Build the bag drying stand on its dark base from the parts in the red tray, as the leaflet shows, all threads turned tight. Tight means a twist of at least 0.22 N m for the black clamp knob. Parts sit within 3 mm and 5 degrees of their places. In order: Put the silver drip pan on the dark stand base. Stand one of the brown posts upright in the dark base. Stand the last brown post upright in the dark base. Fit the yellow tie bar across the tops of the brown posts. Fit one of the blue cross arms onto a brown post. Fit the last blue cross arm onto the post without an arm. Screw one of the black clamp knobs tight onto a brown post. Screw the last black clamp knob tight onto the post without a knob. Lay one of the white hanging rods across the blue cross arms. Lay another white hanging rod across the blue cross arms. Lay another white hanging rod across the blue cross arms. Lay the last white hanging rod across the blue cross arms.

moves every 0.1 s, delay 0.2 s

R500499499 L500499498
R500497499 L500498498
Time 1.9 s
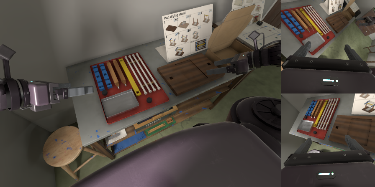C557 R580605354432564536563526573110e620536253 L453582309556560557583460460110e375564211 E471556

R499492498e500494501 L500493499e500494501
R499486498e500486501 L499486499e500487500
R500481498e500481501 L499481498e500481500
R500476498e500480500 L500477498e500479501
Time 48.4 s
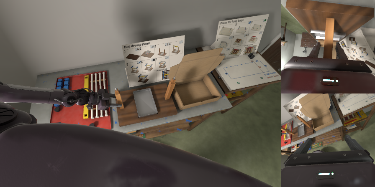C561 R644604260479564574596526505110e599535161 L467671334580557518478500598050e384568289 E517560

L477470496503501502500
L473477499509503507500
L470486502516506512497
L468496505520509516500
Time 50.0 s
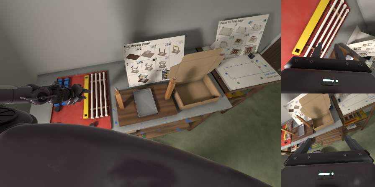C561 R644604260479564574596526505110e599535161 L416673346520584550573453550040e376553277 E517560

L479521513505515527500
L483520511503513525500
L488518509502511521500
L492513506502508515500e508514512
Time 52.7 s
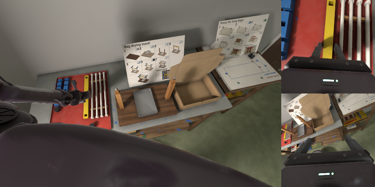C561 R644603260479564574596526505110e599535161 L403700360489582556598500519030e389575293 E517560

hold
L500497499
L499490499
L499481500
L499475499
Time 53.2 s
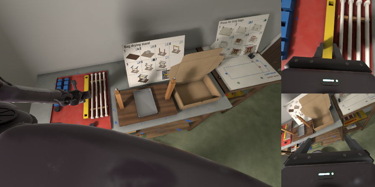C561 R644603260479564574596526505110e599535161 L403698360489582556598500519029e388573292 E517560

L500473499
L500478499
L500485500
hold
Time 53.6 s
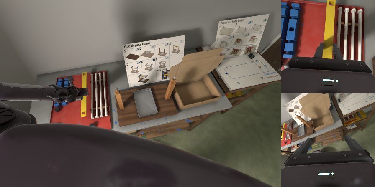C561 R644603260479564574596526505110e599535161 L403687360489582556598500519029e383566288 E517560

L500498500
hold
hold
L503489498499504500500
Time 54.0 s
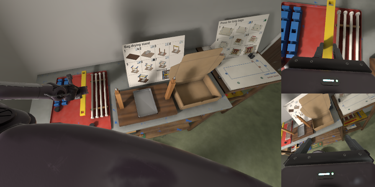C561 R644603260479564574596526505110e599535161 L403686360489582556598500519029e383565288 E517560

L509477497497508501500
L517466496496513501500
L524459495495517501500
L532455494495519501500
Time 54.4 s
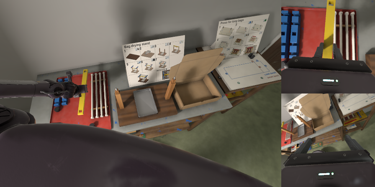C561 R644603260479564574596526505110e599535161 L407677359495584554600502507029e380559284 E517560

L539455493495521501500
L544458493496521500500
L546461492496521500500
L548464491497521500500
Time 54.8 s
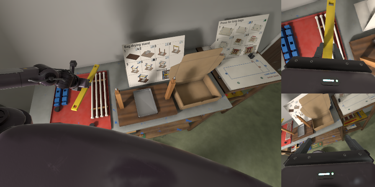C561 R644603260479564574596526505110e599535161 L427656357511588546596502473029e377552278 E517560

L551466491498522499500
L553468491498522499500
L553471490499521498500
L555474490500521498500
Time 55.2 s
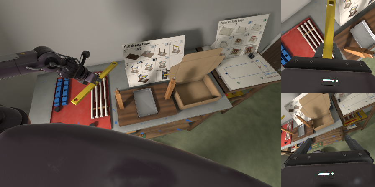C561 R644603260479564574596526505110e599535161 L447642353524589538584501446029e378552281 E517560

L556476490500521497500e512506526
L556478490501521497500
L557481490502521497500
L558486489502521496500
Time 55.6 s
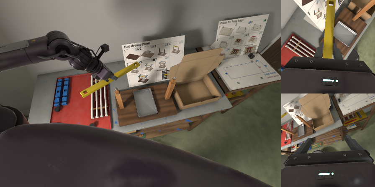C561 R644604260479564574596526505110e599535161 L475631349540588527559498419029e383556291 E517560

L558490489503521495500
L553498489503519495500
L545504491503516495500
L531508493502512496500e517508515
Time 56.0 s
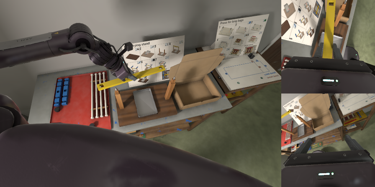C561 R644604259479564574596526505110e598535161 L500629344552584516531499405029e393561304 E517560

L517510496502507497500e511504509
L506506498
hold
L498499499500500500500
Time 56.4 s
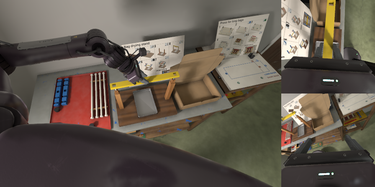C561 R644604259479564574596526505110e598535160 L507632343556582513522500402029e398563309 E517560

hold
hold
L499502499
L499504499
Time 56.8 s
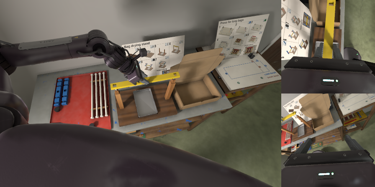C561 R644604259479564574596526505110e598535161 L507632343556582513522500402029e399563309 E517560

L499505499
L499505499
L499505500
L499505500
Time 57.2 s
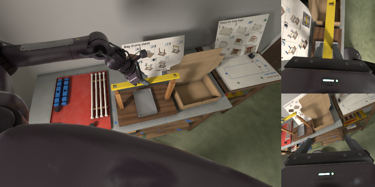C561 R644604259479564574596526505110e598535161 L508635343556582513522500402029e399564309 E517560

L499504499
L499504499
L499505499
L498505499
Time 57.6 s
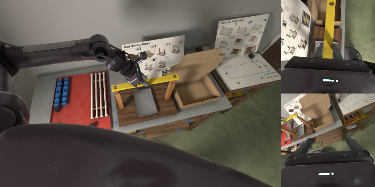C561 R644604259479564574596526505110e598535160 L508637343556582513522500402029e399565309 E517560

L498504499
L498504500
L499505499
L499505499
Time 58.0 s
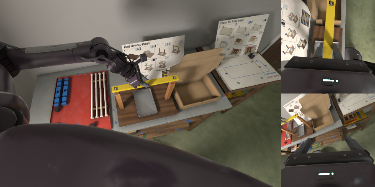C561 R644604259479564574596526505110e598535161 L508639343556582513522500402029e400566309 E517560

L499505499
L498505499
L498505499
L499505499
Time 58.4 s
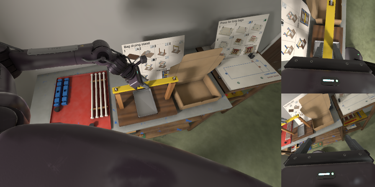C561 R644604259479564574596526505110e598535161 L508642343556582513522500402029e400567309 E517560

L499504499
L499504500
L498505500
L498505499
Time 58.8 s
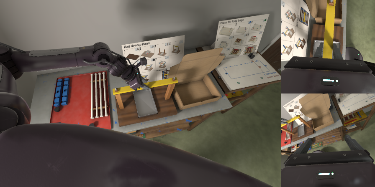C561 R644604259479564574596526505110e598535161 L508644343556582513522500402029e400568309 E517560

L499504499
L499502499
hold
hold
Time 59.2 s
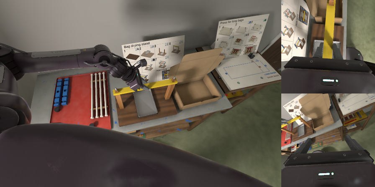C561 R644604259479564574596526505110e598535161 L508646343556582513522500402029e401569309 E517560

L499501499500500500521
hold
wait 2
L499500500
hold
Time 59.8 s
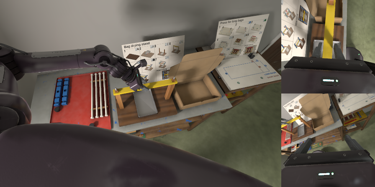C561 R644604259479564574596526505110e598535161 L508646343556582513522500402050e401569309 E517560

L498498499
L494489498
L489479498
L477472499499496501500
L464471499498492502497
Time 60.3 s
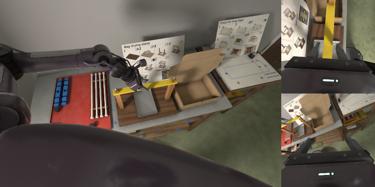C561 R644604259479564574596526505110e598535160 L506643343556582513522500402050e398566308 E517560

L451477500497488503500
L441486501497485504500
L437494502497484504500
L436501503497483504500
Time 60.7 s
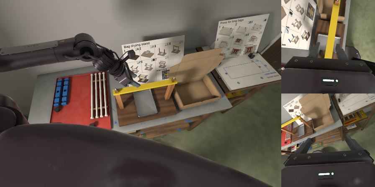C561 R644604259479564574596526505110e598535161 L485632343549585519539498408050e386558296 E517560

L437507504498483503496
L437511504498483503495
L438513503499483503500
L438516504499483503500
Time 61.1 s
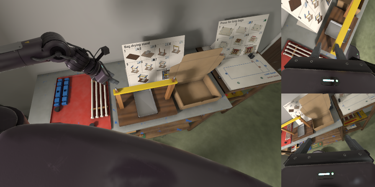C561 R644604260479564574596526505110e599535161 L457634345539588528562497422042e377551278 E517560

L438518504499483502500
L440520504500483501497e495492478
L440522505501483502500
L441523505501483502500
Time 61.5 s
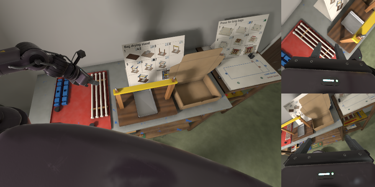C561 R644604260479564574596526505110e599535161 L433641346529589534578498438039e374545267 E517560

L441525504501483501500
L442525506502483500497
L443526506503483501500
L444528506503483501500
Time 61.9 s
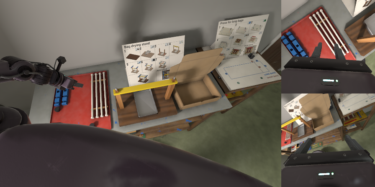C561 R644604260479564574596526505110e599535161 L404654349516589543593501464036e374544264 E517560

L445530507503483500500
L446530508504483500500
L448532509505483499500
L450534509505483499500
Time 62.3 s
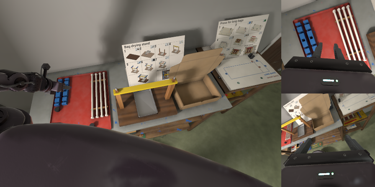C561 R644604260479564574596526505110e599535161 L379667353504587549599502489036e375548271 E517560

L456534510505485500500
L463532511504486500500
L474525509503489499500
L484517506503493499500
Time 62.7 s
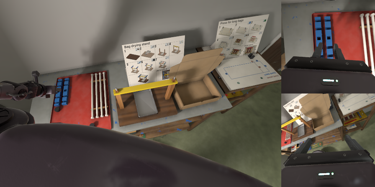C561 R644604260479564574596526505110e599535161 L359682358492583555599501513036e379560282 E517560

L493509502e507511510
hold
hold
L500499499
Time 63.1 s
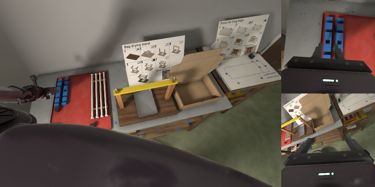C561 R644604260479564574596526505110e599535161 L354687359490582556598499519036e382565286 E517560

L500500500
L499506503
L499513507500499501500
L499516508
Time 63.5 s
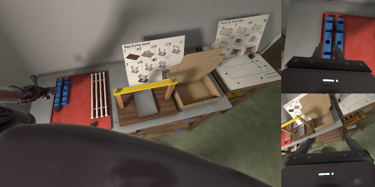C561 R644604260479564574596526505110e599535161 L354688360490582556598500519036e383567287 E517560

L498516507
L498514506
L499512505
L499511505
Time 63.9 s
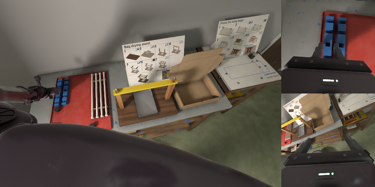C561 R644604260479564574596526505110e599535161 L353695363489582556598500519036e388576291 E517560

L499510504
L499506502
hold
hold
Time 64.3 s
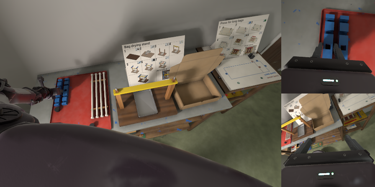C561 R644604260479564574596526505110e599535161 L353700366489582556598500519036e393583292 E517560

L500499499500500500464
L500499499
hold
hold
L500498499
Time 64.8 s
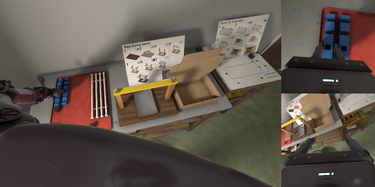C561 R644604260479564574596526505110e599535161 L353700366489582556598500519030e393583292 E517560

L500491499
L499483499
L500476499
L501473499
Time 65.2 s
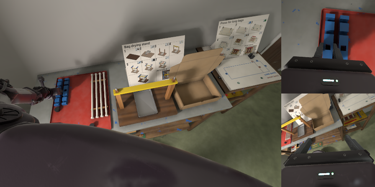C561 R644604260479564574596526505110e599535161 L353697366488582556598501520030e390578292 E517560

L500476499
L500483499
L501491500
hold
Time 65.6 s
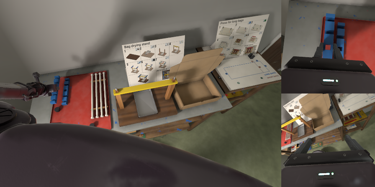C561 R644604260479564574596526505110e599535161 L353687366488582556598500520030e384568289 E517560

L500499500
hold
hold
hold
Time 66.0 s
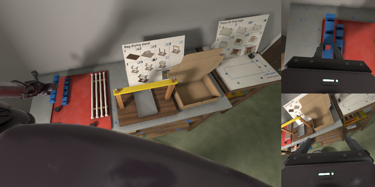C561 R644604260479564574596526505110e599535161 L353686366489582556598500520030e384567289 E517560

L501498498
hold
hold
L501499499
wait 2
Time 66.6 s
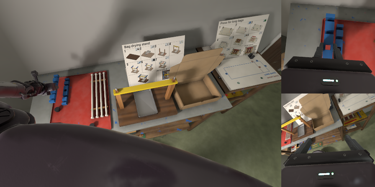C561 R644604260479564574596526505110e599535161 L353686366489582556598500520030e384567289 E517560

L506489498
L514478498
L524469497
L535463496
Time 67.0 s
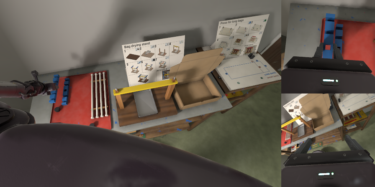C561 R644604260479564574596526505110e599535160 L356681365488582556598501520030e382562286 E517560

L543460496
L547462496500500500500
L550465496
L552468496
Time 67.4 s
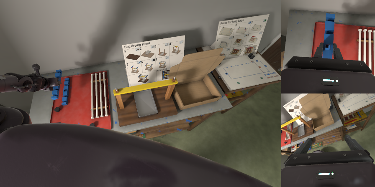C561 R644604260479564574596526505110e599535161 L371667364488582556598501520030e376552275 E517560

L553470496
L553472496
L554474495
L556475495500499500500
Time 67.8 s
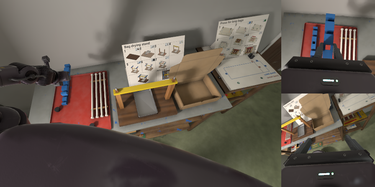C561 R644604260479564574596526505110e599535161 L395653363488582556598501520030e375549271 E517560

L556476495
L556478495
L556479496
L556480496e519511542
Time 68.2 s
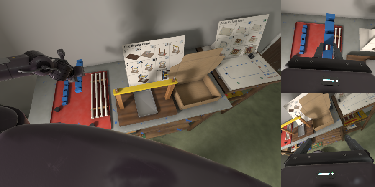C561 R644604260479564574596526505110e599535161 L423641361487582556598501521030e377551278 E517560

L557481496e527509550
L557482496e536505555
L558485494e545504556
L558485494500499500500e555493555
